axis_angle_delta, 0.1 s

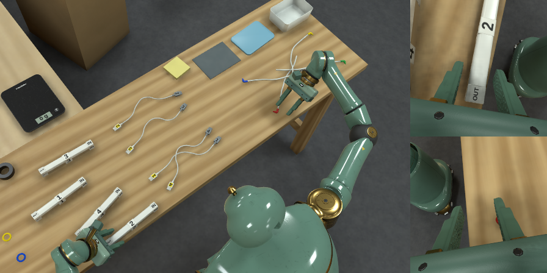R 533 -419 71, -9 69 -72, 99 13 0, 42. L 465 323 24, 10 -64 -76, -99 -14 -1, 42. Camera 53 352 1414, 36 -30 -88, -56 -82 6

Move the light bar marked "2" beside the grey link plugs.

right position: 0.0 0.0 0.0
left position: 0.1 0.1 -0.1; gripper: 0.2
